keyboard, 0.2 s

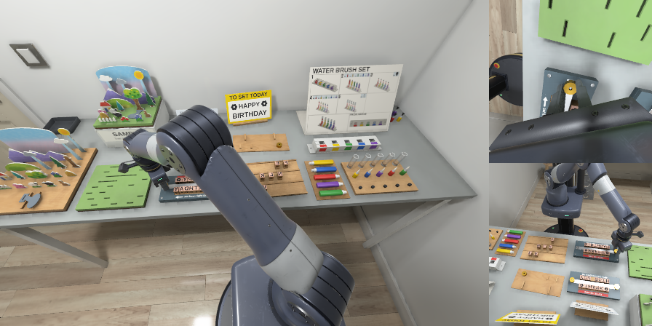R -303 643 405, 0 100 0, -56 0 83, 23. Base. Camera 685, 0 78 62, 100 0 0

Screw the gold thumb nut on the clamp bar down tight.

> e25 x23
